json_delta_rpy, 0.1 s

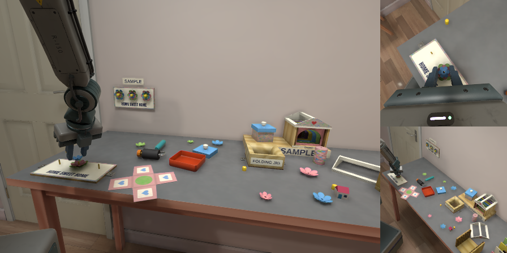R 465 -72 51, 41 30 -86, 60 -80 0, 29. Base. Camera -142 -286 294, 94 -23 -26, -23 -97 2

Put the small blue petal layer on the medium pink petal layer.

{"arm": {"position": {"x": 0.0, "y": 0.0, "z": -1.6}, "grip": 0.25}}
